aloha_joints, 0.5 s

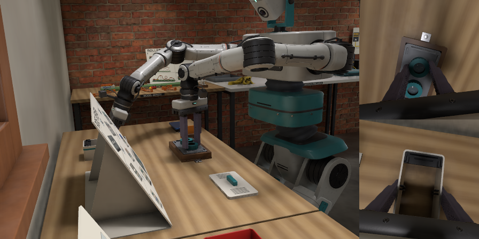R joints 97 20 -124 57 -88 50 53, 707 -225 26, 43 -8 -90, -18 -98 0, 87. L joints 96 3 -104 85 -83 77 2, 430 -46 46, 0 0 -100, 98 22 0, 47. Torso joints 316. Base. Camera 964 995 416, -42 -88 -23, -90 44 -4
[1.674, 0.056, -1.811, 1.478, -1.442, 1.350, 0.041, 0.36, 1.691, 0.349, -2.169, 1.003, -1.536, 0.867, 0.927, 0.68, 0.316, 0.000, 0.000, 0.000]

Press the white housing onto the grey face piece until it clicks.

[1.651, 0.061, -1.789, 1.479, -1.470, 1.368, -0.988, 0.33, 1.690, 0.348, -2.170, 1.002, -1.536, 0.865, 0.927, 0.60, 0.316, 0.000, 0.000, 0.000]
